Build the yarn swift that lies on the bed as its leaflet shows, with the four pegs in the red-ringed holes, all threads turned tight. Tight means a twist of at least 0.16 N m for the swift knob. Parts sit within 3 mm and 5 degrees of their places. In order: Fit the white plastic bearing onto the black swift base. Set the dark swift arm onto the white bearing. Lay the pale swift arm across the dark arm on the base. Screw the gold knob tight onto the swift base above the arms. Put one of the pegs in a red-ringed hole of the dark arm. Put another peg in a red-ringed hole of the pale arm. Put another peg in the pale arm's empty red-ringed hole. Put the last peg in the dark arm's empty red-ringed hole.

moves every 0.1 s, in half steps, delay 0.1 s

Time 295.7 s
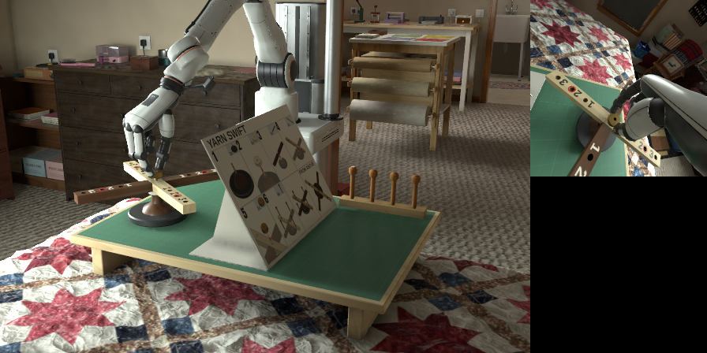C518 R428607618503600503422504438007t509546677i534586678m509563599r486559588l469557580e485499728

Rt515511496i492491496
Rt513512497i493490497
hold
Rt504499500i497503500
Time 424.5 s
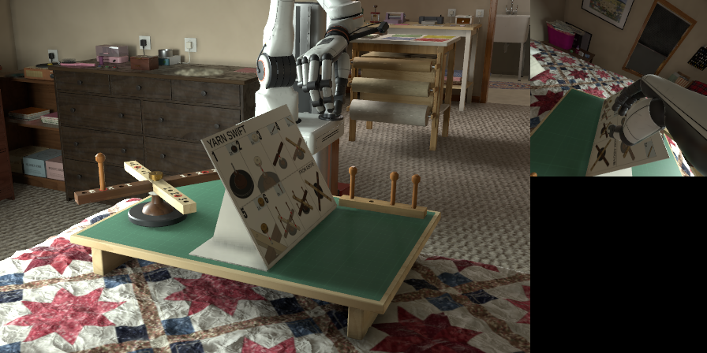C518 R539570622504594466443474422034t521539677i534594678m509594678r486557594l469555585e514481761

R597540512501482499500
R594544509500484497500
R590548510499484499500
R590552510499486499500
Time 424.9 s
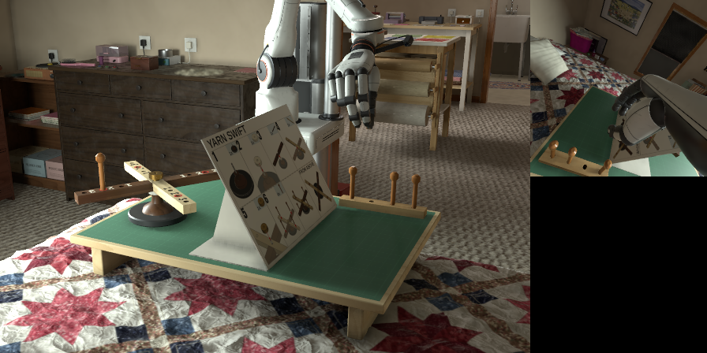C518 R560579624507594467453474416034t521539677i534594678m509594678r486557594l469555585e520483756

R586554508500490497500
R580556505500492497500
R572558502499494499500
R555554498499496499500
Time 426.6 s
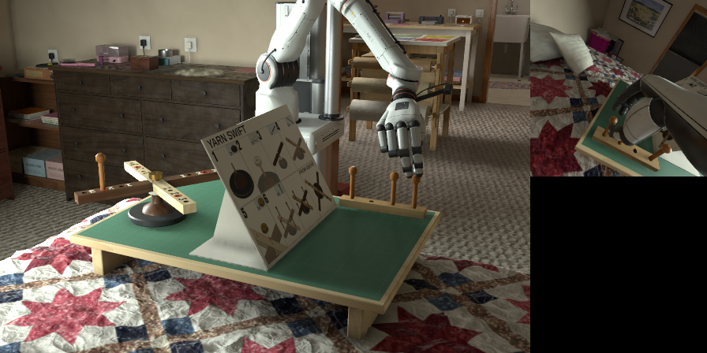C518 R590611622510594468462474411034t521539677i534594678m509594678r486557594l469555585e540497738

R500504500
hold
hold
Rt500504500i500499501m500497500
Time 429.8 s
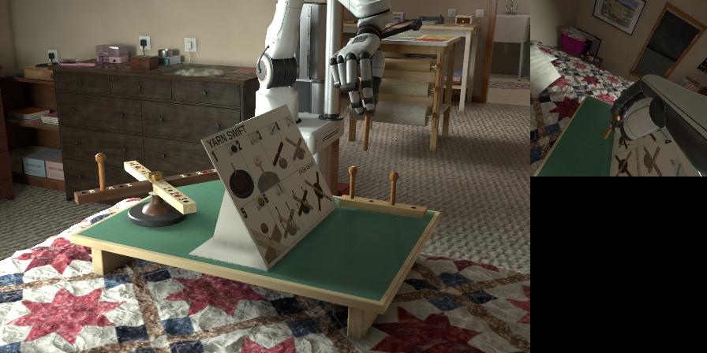C518 R554565607505594466446474420011t521551676i535585678m508582677r486560580l469559572e522486748

R417436486499516501500
R411438489499518501500
R410446490499518501500
R408450491499516501500i497488495r499501499
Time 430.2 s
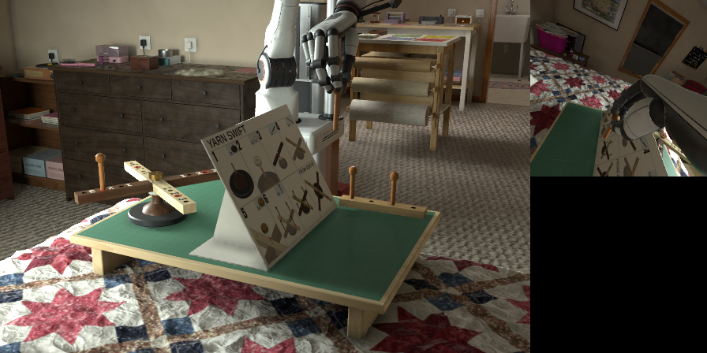C518 R536552604501594465436474428011t521551676i535585678m508582677r486560580l469559572e518485750

R405452494500516503500
R402456497500518503500
R401464498499518501500
R398474498500516500500
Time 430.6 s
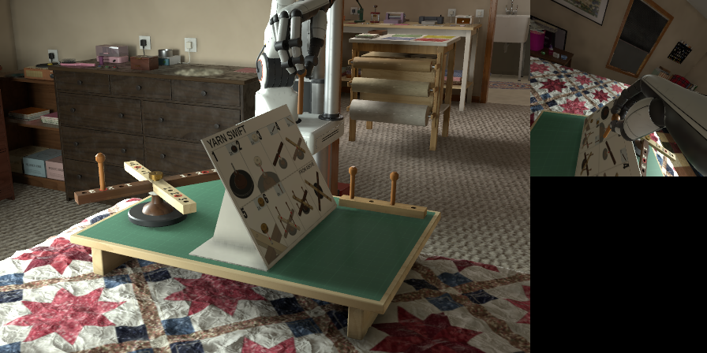C518 R515542602496594466428474436011t521551676i534585678m508582677r485561579l469559572e514485750

R397482499500516500500
R395494501499516501500
R397504502499516501500
R399516502500516503500
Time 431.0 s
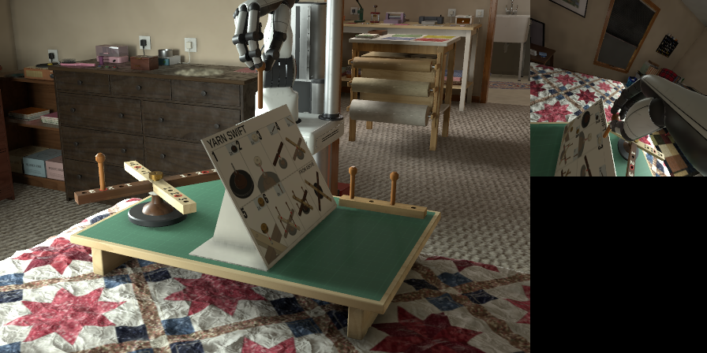C518 R492540602493594466421474445011t521551676i534585678m508582677r485561579l469559572e510485749

R402528499500516503500
R405542497499514501500
R411554494499510501500
R418562490499508501500
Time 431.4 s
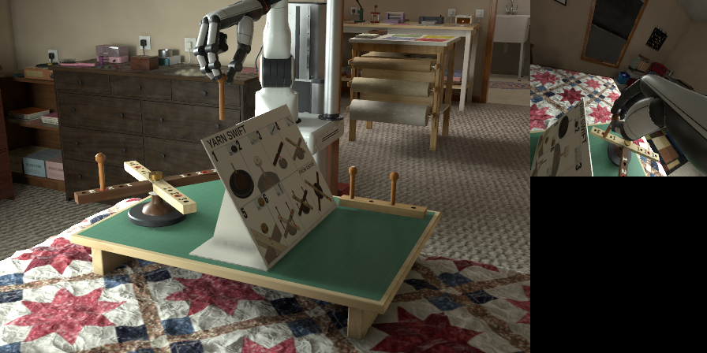C518 R470548601489594468415474453011t521551676i534585678m508582677r485561579l469559572e506486745

R426570486
R436576483
R442582480
R452580476499502501500
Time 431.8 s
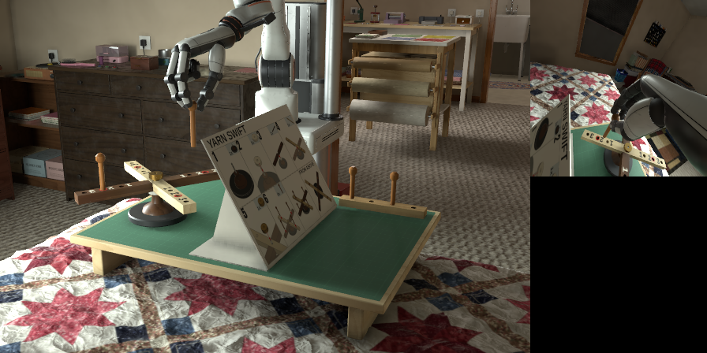C518 R454564597488594468414474456011t521551676i534585678m508582677r485561579l469559572e502490738

R460576474
R473564476
R481554482
R492540488
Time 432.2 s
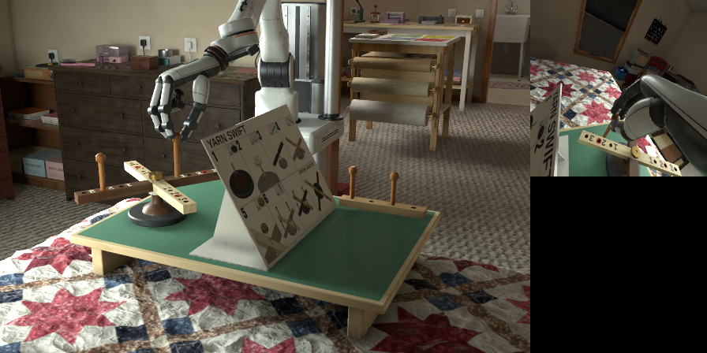C518 R446579591488594468414474456011t521551676i534585678m508582677r485561579l469559572e498496729

R499526496
R500512500
hold
hold
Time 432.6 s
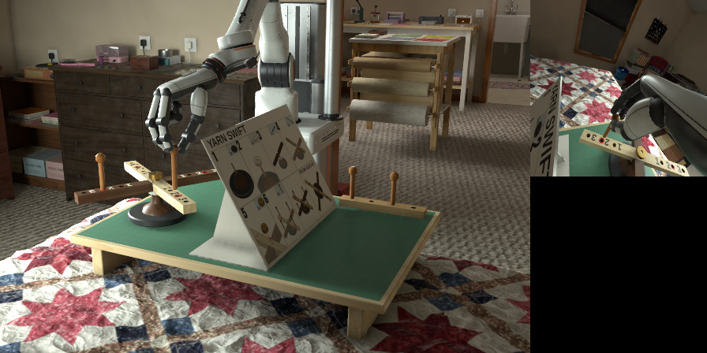C518 R445585590488594468414474456011t521551676i534585678m508582677r485561579l469559572e497498725

R501498501
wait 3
R500498503
R501502504
R501504504
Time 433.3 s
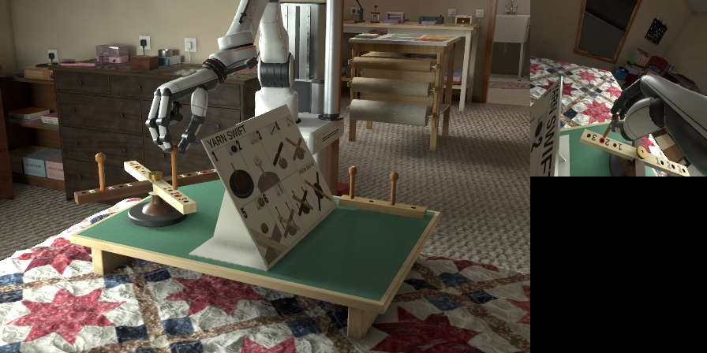C518 R446585590488594468414474457011t521551676i534585678m508582677r485561579l469559572e497498725

R503504503499500499500
R504504504
R504504504500500497500
R503504503
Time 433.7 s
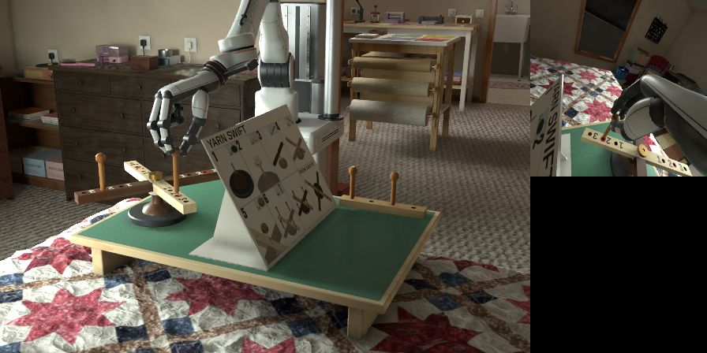C518 R446586590488594467414474457011t521551676i534585678m508582677r485561579l469559572e497498725

R500508503
R500510503m501495498r500501500
R500508503
R500508503
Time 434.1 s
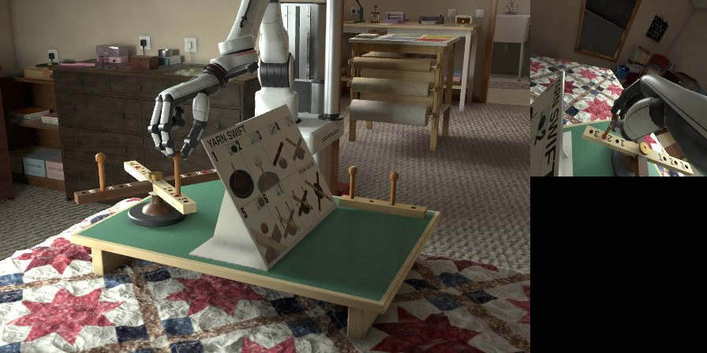C518 R447588590489594468413475457011t521551676i534585678m508582677r485561579l469559572e497499725

R500510503
R499510501
R499510501
R498508504
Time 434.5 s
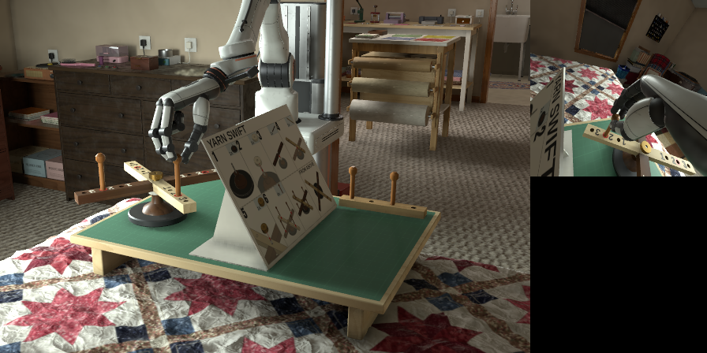C518 R447591590489594468413475457012t521551676i534585678m509583677r486561579l469559572e497499724

R498510504
R500506503
R500504503
hold
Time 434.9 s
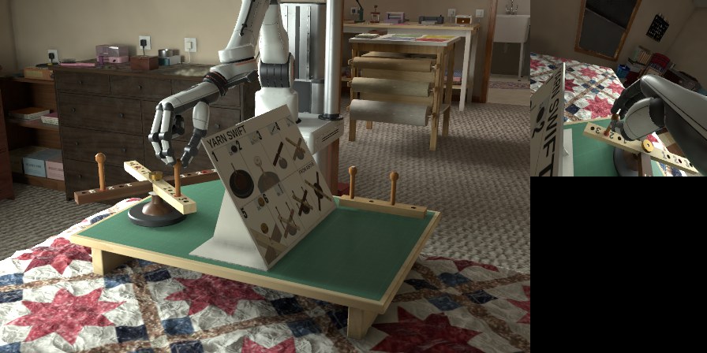C518 R447593591489594468413475457012t521551676i534585678m509583677r486561579l469559572e497500723

hold
hold
Rt502511497i498492498m500497499
R499496501t500502500i500499500m500499500
Rt500499500i500501500m500501500
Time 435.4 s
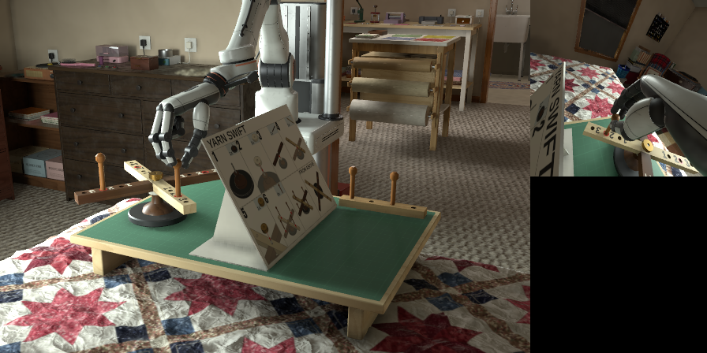C518 R447593591489594468413475457012t521550676i534585678m509583677r486561579l469559572e497500723

Rt500499500i500501500m500502500
R500498503t500498499i500502499m500503499
Ri500502500m500503500
Rt500492500i500508500m500508500r500498503l501498503
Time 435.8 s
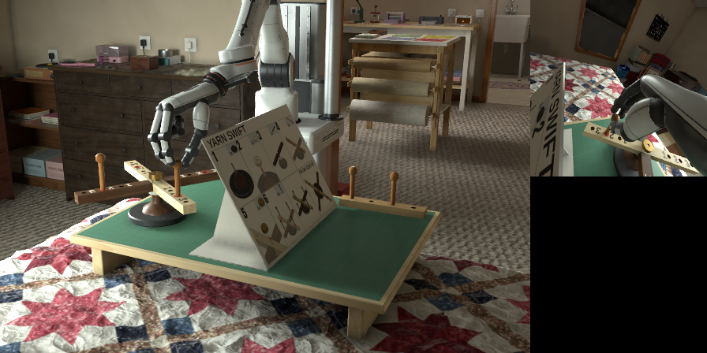C518 R447593590489594468413475457017t521548676i534587678m509585677r486561579l469559572e497500723

Rt500490500i499510500m500509500r500496505l500498505
Ri499506500m500507501r500497509l501497508
Rr500499506
Ri500499500r500500504l500500504
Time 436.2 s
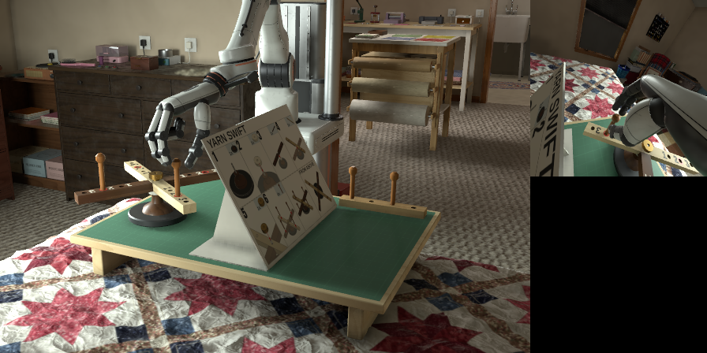C518 R447593590489594468413475457036t521538676i534596678m509594678r486557587l469556579e497500723

Rr500500503l500500502
Rr500500503l500500502
Rr500500503l501499503
Rr500500503l501500502
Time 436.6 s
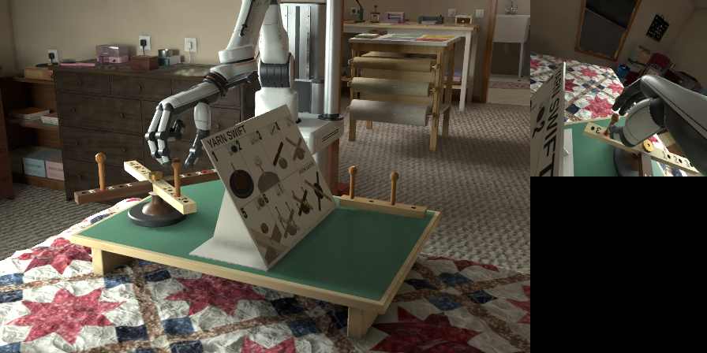C518 R447593590489594468413475457036t521538676i534595678m509595678r486558591l469556582e497500723

Rl501500502
Rl501500501
R501492504t501499500m500499499r500500501
R502480509t501504500i500498500m500497499r500500499l500500499
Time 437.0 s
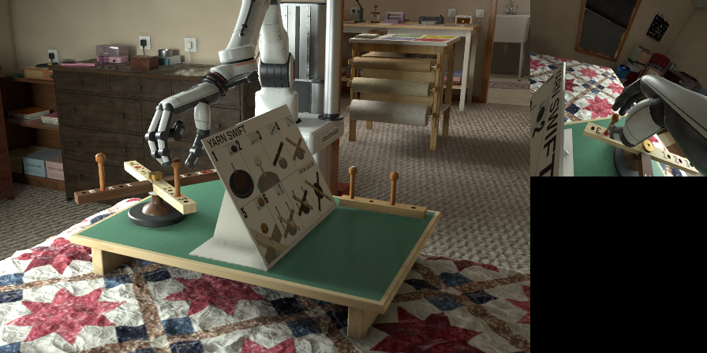C518 R447593590489594468413475457036t521538676i534595678m509595678r486557593l470556585e497500723

R505464514t501499501i500501500m500499500r500500501l500499500
R509448519t501505499i500498499m500497499r500500499l500500499
R520438522500498500500t500499500i500499500m500501500r500500501l501500501
R536430524i500499500
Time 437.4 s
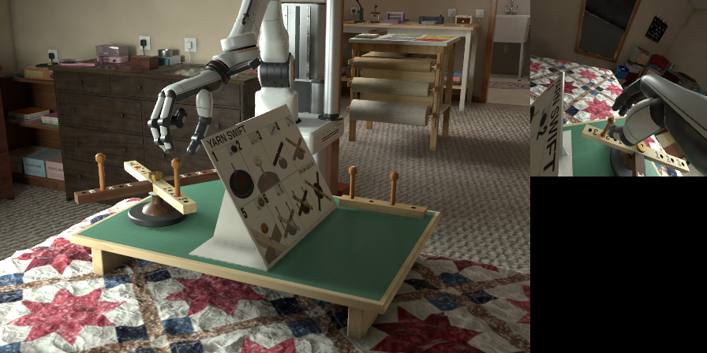C518 R448585593489594467413475457032t522540676i534594677m509592677r486557593l470555584e498497727

R551424527500496500500m500502501
R565428527500492500500
R578436529501488499500
R585446531501486499500
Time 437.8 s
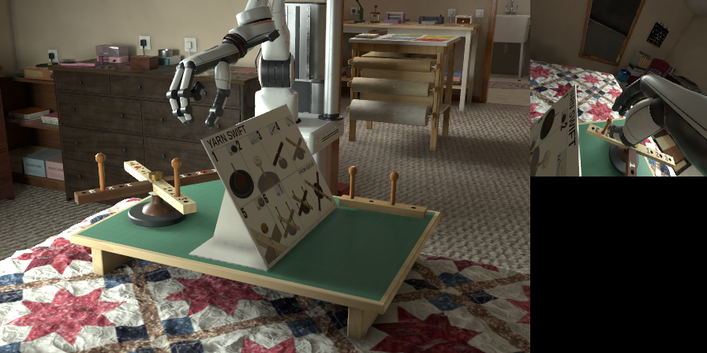C518 R461569598490593466416474453034t522539676i534594678m509594678r486557594l470556585e502490737

R589456530501484499500
R593468531501482499500
R596478532503482500500
R599488532501482499500
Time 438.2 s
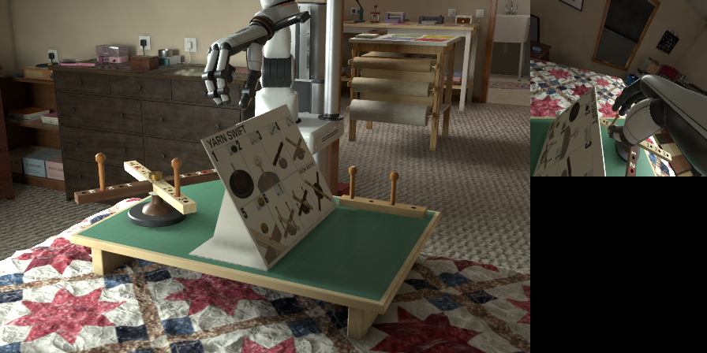C518 R481561605494594465422474443034t522539676i534594678m509594678r486557594l470556585e507485749

R599498532501480499500
R596508532501480499500
R596516532501482499500
R596522532501482499500
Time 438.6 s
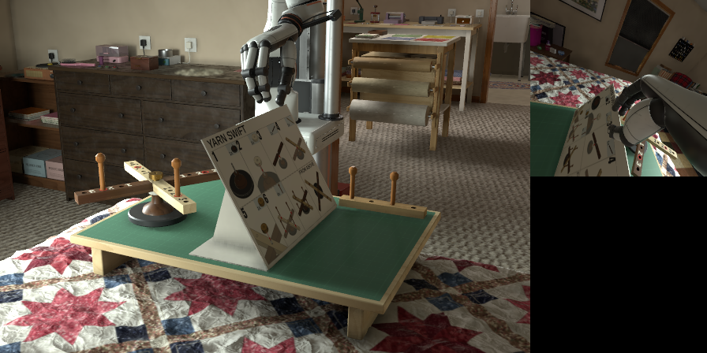C518 R503561611498594465431473433034t522539676i534594678m509594678r486557594l470556585e510482757

R598528530501482499500
R595532530500482497500
R592538530501480499500
R591542528501480499500
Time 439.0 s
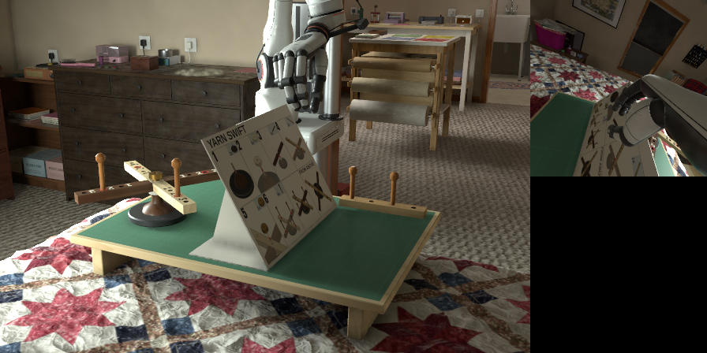C518 R524567618502594465440473425034t522539676i534594678m509594678r486557594l470556585e512481761

R589544527501482499500
R586548527501482499500
R585550525501482499500
R587552524500482497500
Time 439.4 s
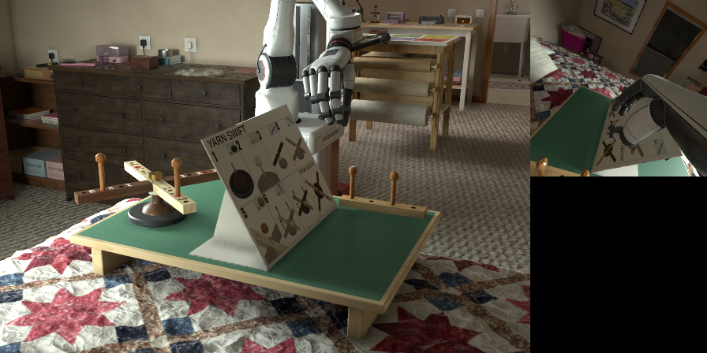C518 R544578623506594466451473417034t522539676i534594678m509594678r486557594l470556585e515482761

R585554523500484497500
R584558524501486499500
R580556522500490500500
R573556518499494499500
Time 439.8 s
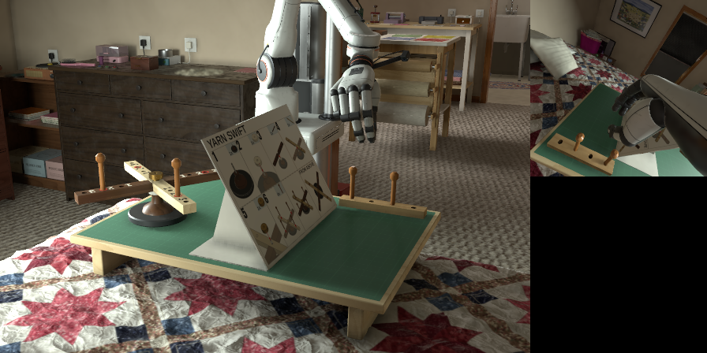C518 R563590628510594467460474412034t522539676i534594678m509594678r486557594l470556585e520483756

R563552513
R549546509
R534538504
R517530498
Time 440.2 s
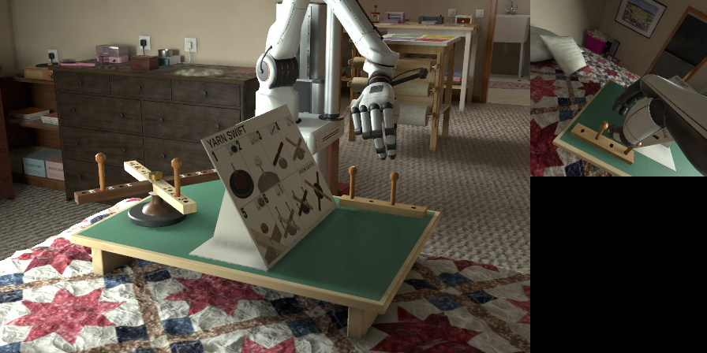C518 R576601630510594467461473412034t522539676i534594678m509594678r486557594l470556585e528487750

R506520497
R500508500
R499500501
R499498501500498500500
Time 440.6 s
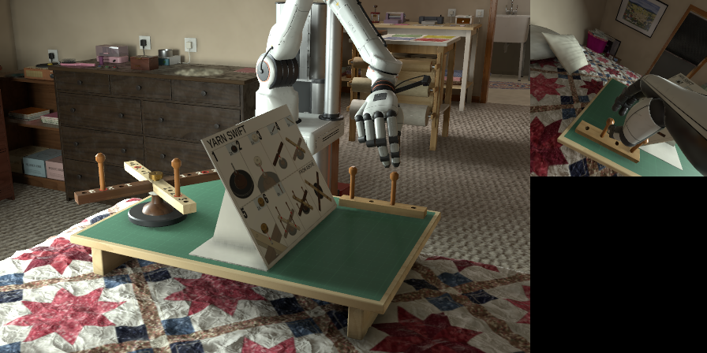C518 R578605630511594467461473412034t522539676i534594678m509594678r486557594l470556585e531489747

hold
hold
R499514496
R500532492501502499500
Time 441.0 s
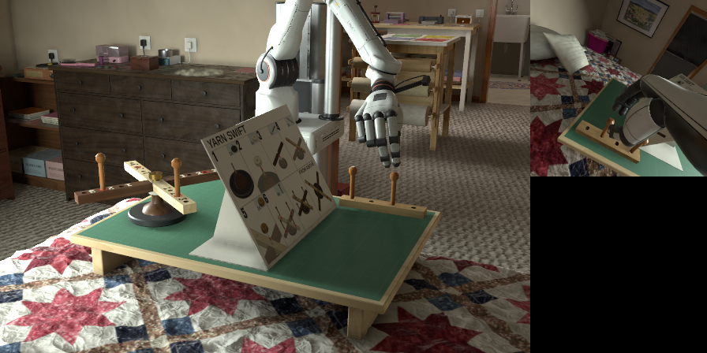C518 R578605630511594467462473411034t522539676i534594678m509594678r486557594l470556585e531489747

R502538490
R502528490
R499514496
hold
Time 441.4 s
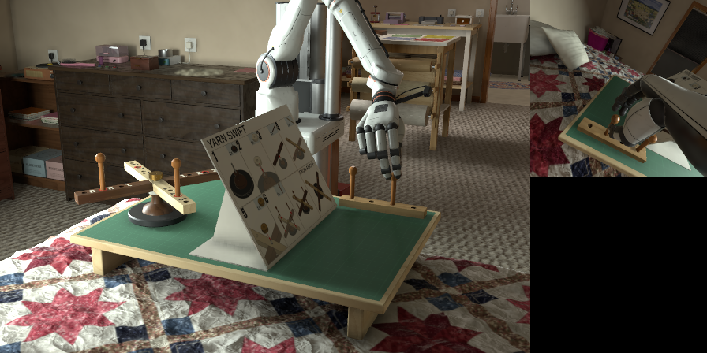C518 R578613627511594468461475411034t522539676i534594678m509594678r486557594l470556585e534492742

hold
hold
Rt500502500i500498500m500497500
Rt500507500i500493500m500491500
Rt500511501i500489501m500488500
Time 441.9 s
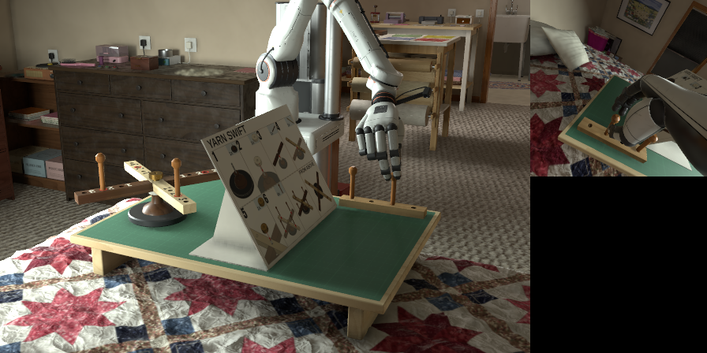C518 R578613627511594468461474411033t522539676i534594678m509594678r486557594l470556585e534493742

Rt500510500i500489500m500488499
Rt500509500i500495500m500494500
Rt500503499i499497499m500499499
Rt501511497i499495498m499496498r500500497l500500497
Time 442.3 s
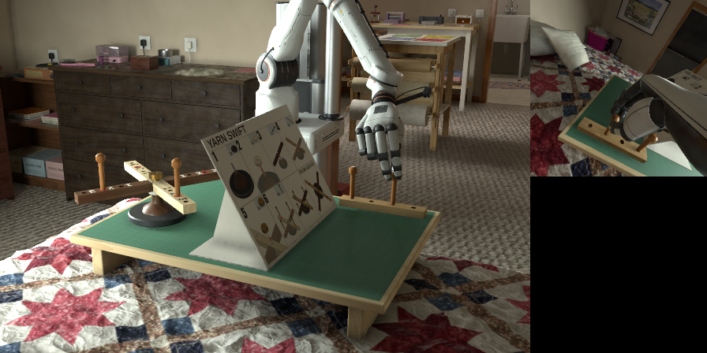C518 R578613627511594468461474411015t522547677i534584679m509582678r486557594l470556585e534493742

Rt501517494i498490497m499492496r500500496l500500496
Rt502520493i498489496m499491496r500500496l501500496
Rt502520493i498488496m500491496r500500496l501501496
Rr500500496l501501496
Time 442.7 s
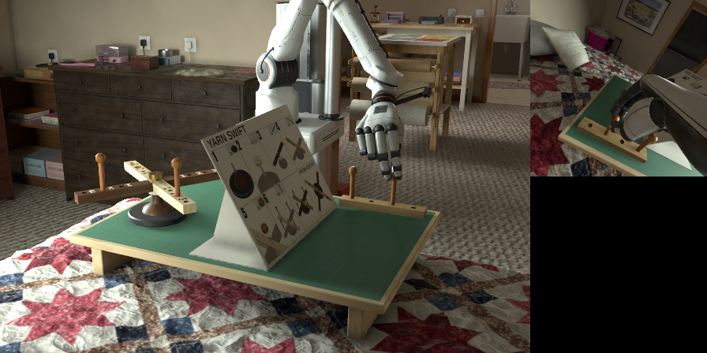C518 R578613627511594468461474411012t522549676i534584678m508581678r486557590l470556581e534493742

Rr500501496
Rr500501496l500501497
R500496500r500501496l500501497
R500482500
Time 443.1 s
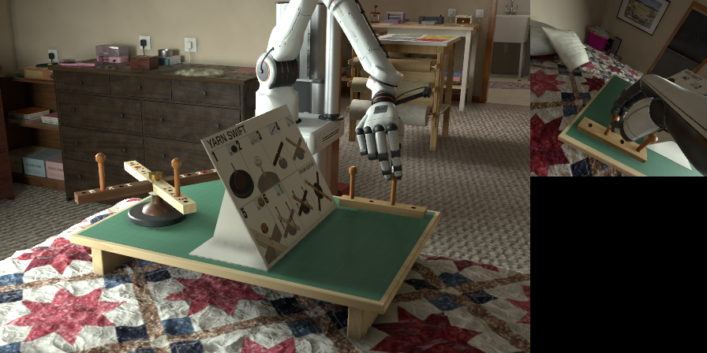C518 R578613627511594468461474411012t522549676i535584678m509581677r486558586l470557577e534493742

R499466501i497488496r499501496l500501497
R494448505
R491438511
R478430526r500502498l500501499
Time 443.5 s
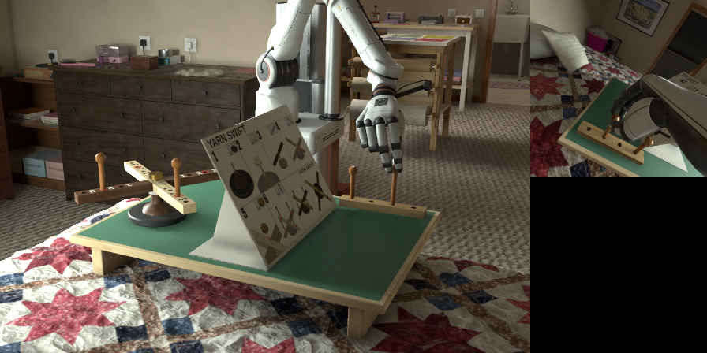C518 R578606627511594468461474412012t522549676i534584678m509581677r486559581l469558574e532490745

R463426542500502500500
R448430553500506500500
R440438559503508500500
R433448563504510499500
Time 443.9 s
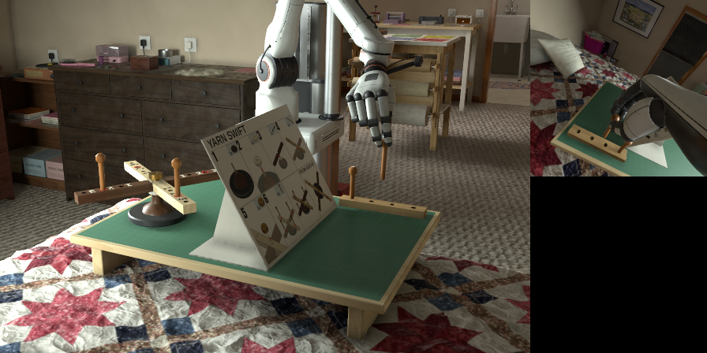C518 R571591635511594467459474413012t522549676i534584678m509581677r486560580l469559572e522483758

R428454563504514499500
R422458560503518500500
R421464556503520500500
R415468555504522499500
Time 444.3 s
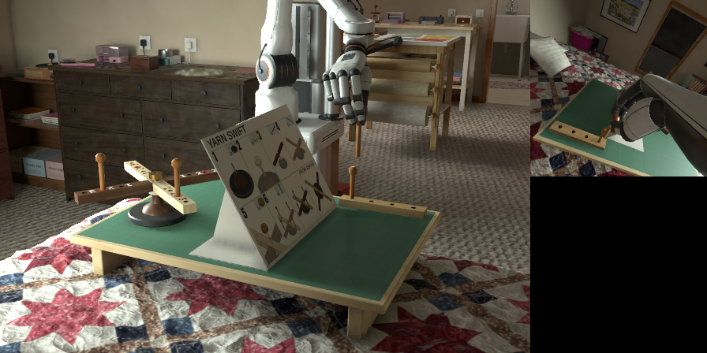C518 R555581649509594467450475417012t522549676i534584678m509581677r486560580l469559572e510479774

R411470551506522500500
R407474546504520502500
R405480541504520502500
R399484535503522500500
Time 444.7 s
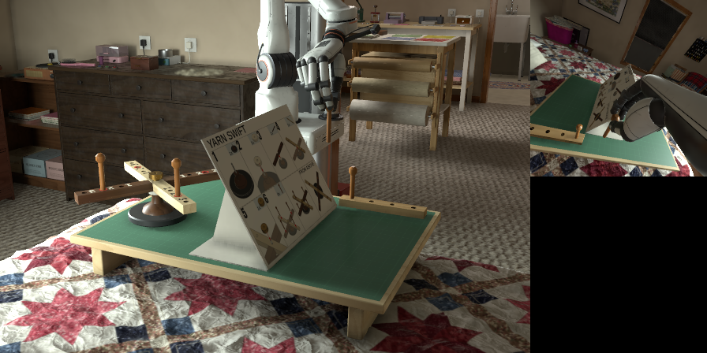C518 R536574660505594467438477425012t522549676i534584678m509581677r486560580l469559572e501480789

R397486529503524500500
R396490522503522503500
R397492515503522503500
R395496509503524503500
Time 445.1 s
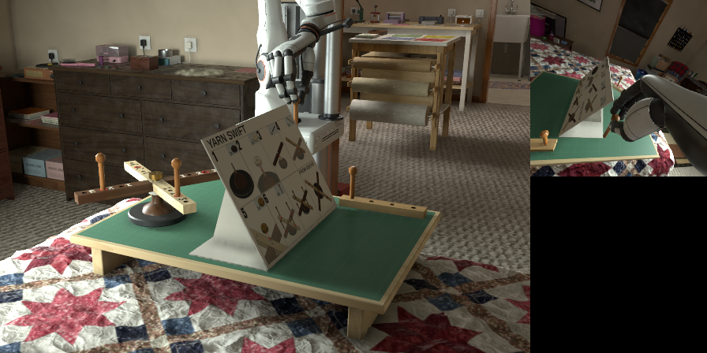C518 R514571666501595468427479435012t522549676i534584678m509581677r486560580l469559572e498482801

R394498502501522504500
R393502498501522504500
R394504493500524506500
R397506488498524504500
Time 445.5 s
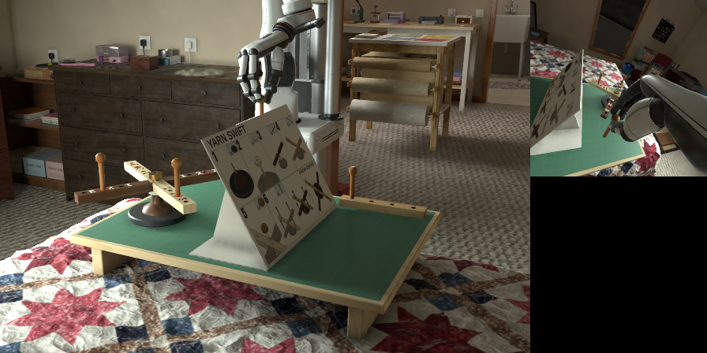C518 R491571667496595470418480447012t522549676i534584678m509581677r486560580l469559572e503483804

R395508485498522504500
R395510482498522507500
R396512478498524507500
R396512475497524506500
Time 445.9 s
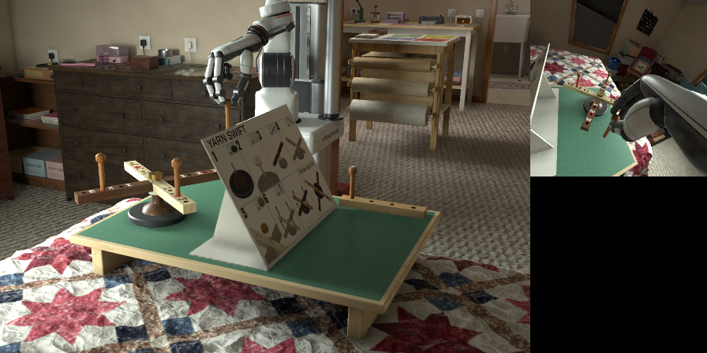C518 R469573664490595471411478461012t522549676i534584678m509581677r486560580l469559572e507481795

R399512475497522506500
R398512474498522507500
R400514470498520507500
R400516470497518506500
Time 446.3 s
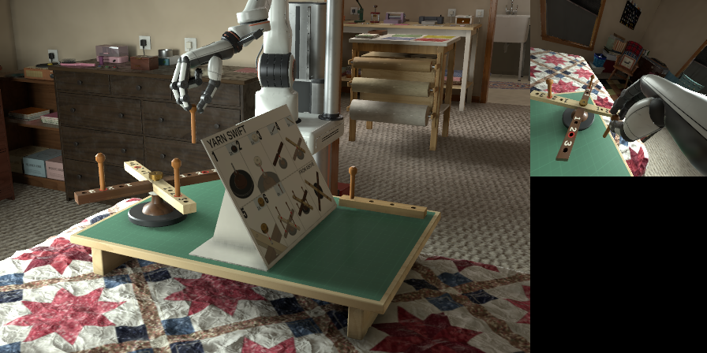C518 R446576658483595473406476476012t522549676i534584678m509581677r486560580l469559572e507479780

R401516471497516506500
R406516474498512504500
R413516476498508504500
R426516481
